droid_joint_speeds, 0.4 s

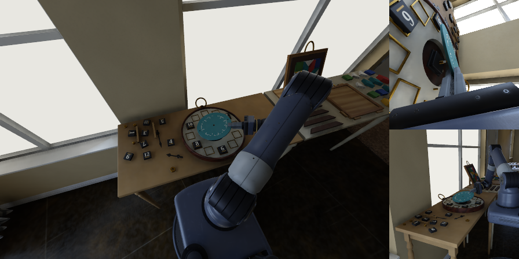R joints 58 63 86 58 91 -64, 409 -202 103, 48 84 -26, 12 23 97, 4. Torso joints 516. Base. Camera 10 130 734, 56 -18 -81, -30 -95 0

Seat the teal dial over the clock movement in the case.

[0.00, -0.03, 0.01, 0.00, 0.01, 0.01, 1.00, 0.000, 0.000, 0.000, 0.000]
